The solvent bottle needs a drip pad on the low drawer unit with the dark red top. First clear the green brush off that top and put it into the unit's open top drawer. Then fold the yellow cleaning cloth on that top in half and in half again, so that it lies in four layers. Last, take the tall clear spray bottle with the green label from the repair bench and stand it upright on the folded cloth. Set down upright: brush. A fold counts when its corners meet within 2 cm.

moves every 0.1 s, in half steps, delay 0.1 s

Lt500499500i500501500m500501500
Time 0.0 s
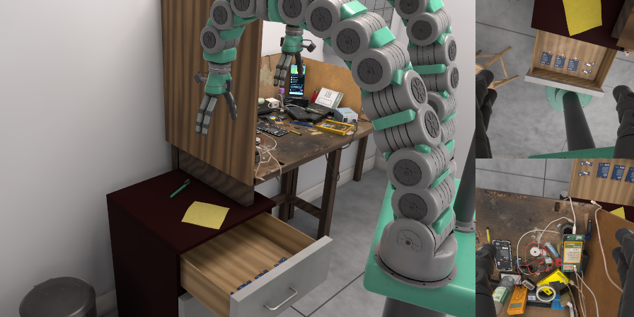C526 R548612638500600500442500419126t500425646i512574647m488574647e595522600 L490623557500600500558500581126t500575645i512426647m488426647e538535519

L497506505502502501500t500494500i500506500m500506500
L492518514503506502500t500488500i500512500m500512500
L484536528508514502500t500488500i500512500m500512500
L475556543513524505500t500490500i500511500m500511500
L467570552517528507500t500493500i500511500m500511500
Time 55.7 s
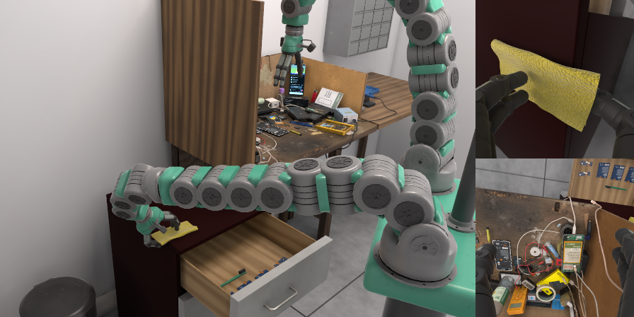C526 R548612638500600500442500419126t500425646i512574647m488574647e595522600 L449727564537581546440558446056t500537646i512463647m488463647e475647506

L495496497t500495500i500505500m500505500
L497496498498500503500t500495500i500505500m500505500
L495496497498500503500t500495500i500505500m500505500
L495496497t500495500i500505500m500505500
L498498496496500502500t500494500i500505500m500505500
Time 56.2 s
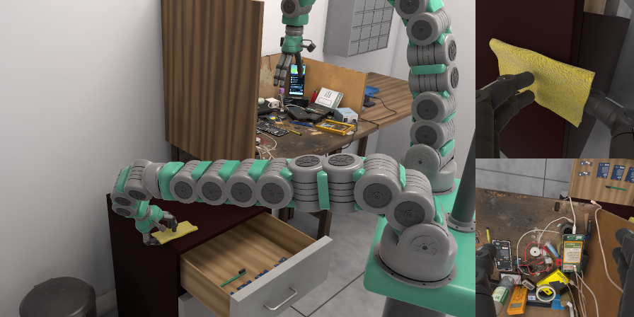C526 R548612638500600500442500419126t500425646i512574647m488574647e595522600 L448726563535583544438556445042t500530646i512470647m488470647e475643507

L498498496t500494500i500505500m500505500
L498498496t500494500i500505500m500505500
L499500497497500501500t500494500i500505500m500505500
L498498499498500503500t500494500i500505500m500505500
L498498499498500503500t500495500i500505500m500505500
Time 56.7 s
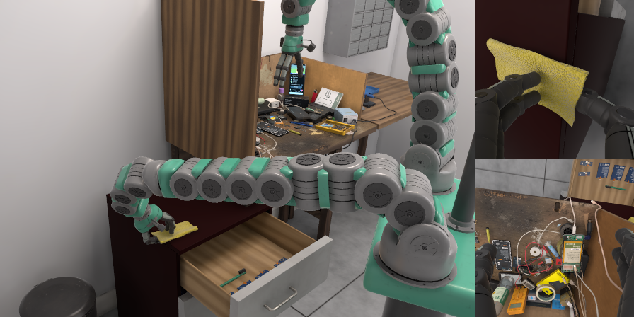C526 R548612638500600500442500419126t500425646i512574647m488574647e595522600 L447725563534584542437554444026t500521646i512477647m488477647e475642507

Lt500500499i500505500m500505500
L498498499496500502500t500501500i500505500m500505500
L497496498i500505500m500505500
L497496498498500503500i500505500m500505500
L497496498i500505500m500505500
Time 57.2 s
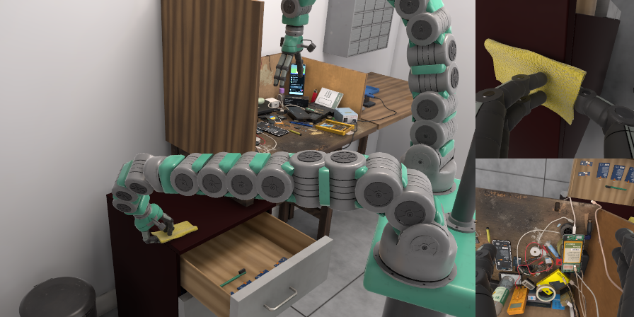C526 R548612638500600500442500419126t500425646i512574647m488574647e595522600 L447725562532586540436551442018t500520646i512484647m488484647e476639508

L498496499498500503500i500505500m500505500
L501486503494500506500i500505500m500505500
L507470509487500514500i500505500m500505500
L515464511484502516500i500505500m500505500
L514464513485502517500i500505500m500506500
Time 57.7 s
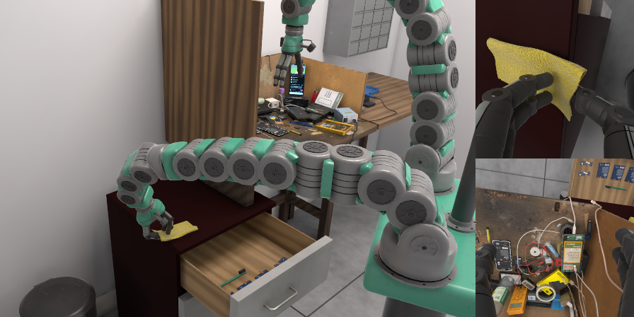C526 R548612638500600500442500419126t500425646i512574647m488574647e595522600 L447721563525590535433543440012t500520646i512491647m488491647e477630511

L511478509488500512500i500505500m500506500
L507488504i500505500m500506500
Lt500499500i500503500m500503500
Lt500494498i500503498m500503498
Lt500497500i500503500m500502500
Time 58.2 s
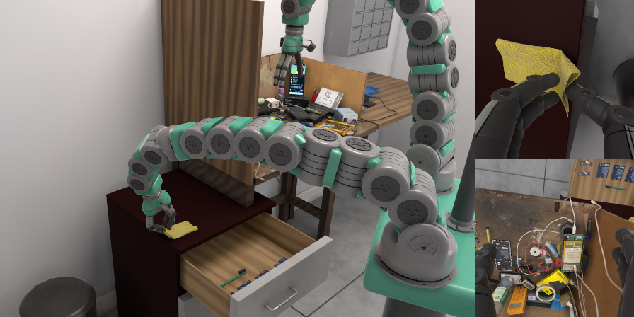C526 R548612638500600500442500419126t500425646i512574647m488574647e595522600 L449717564520594529430534437005t500520646i512497647m488498647e482618517

Lt500495500
Lt500496501
Lt500495500
Lt500494500
L503498502499502502500t500494499
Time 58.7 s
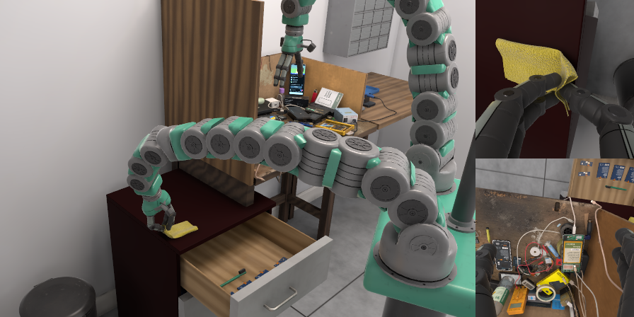C526 R548612638500600500442500419126t500425646i512574647m488574647e595522600 L449717564520594529430534437000t500513646i512499647m488499647e482618517

L509492508494504506500t500493499m500501499
L519486518490504513500t500495499
L532482528484504519500t500495498i500504498m500504498
L540486530481504521500t500492496i500507496m500507496
L546496536480502523500t500491496
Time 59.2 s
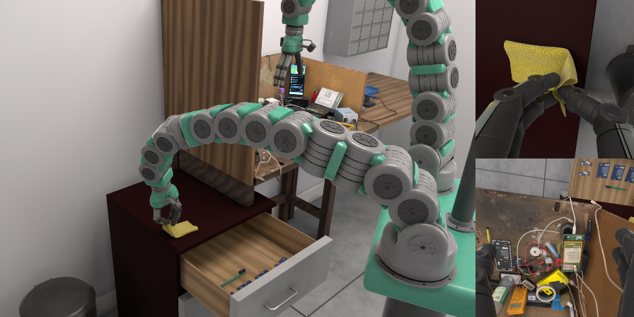C526 R548612638500600500442500419126t500425646i512574647m488574647e595522600 L455714569509598519424519437000t500511646i512498647m488498647e491608527

L539506532480500523500m500507497
L538520529480500523500
L525526524484500519500
L517528515490500513500
L508526507
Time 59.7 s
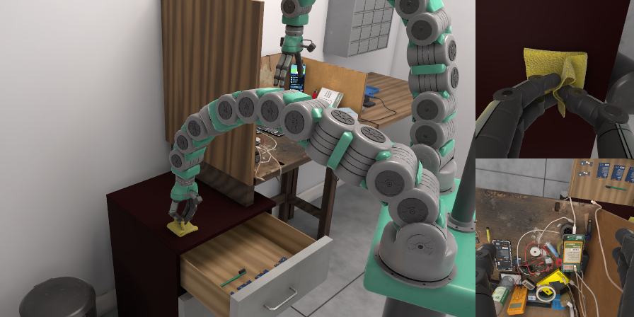C526 R548612638500600500442500419126t500425646i512574647m488574647e595522600 L462719575491600504423496436000t500511646i512499647m488498647e505607542

L503518502
L503510499
hold
hold
hold
L503500502
